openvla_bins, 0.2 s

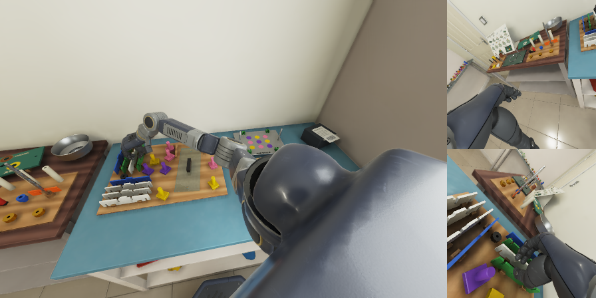R -393 32 726, -18 58 80, -97 4 -24, 12, tips 15 33 124, 23 60 125, 6 61 125, -10 40 66, -22 39 60. L -496 363 82, 0 72 70, 79 43 -44, 96, tips 15 12 123, 21 -106 124, 4 -106 125, -13 -107 122, -28 -104 102. Base. Head -52 44. Camera 602, 0 -72 -70

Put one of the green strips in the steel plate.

128 135 136 129 128 127 31 128 128 128 128 127 128 128 127 128 128 128 128 128 128 128 128 128 128 128 128 128 255 128 128 128 128 128 128 128 128 128 128 128 128 128 128 128 128 128 128 128 128
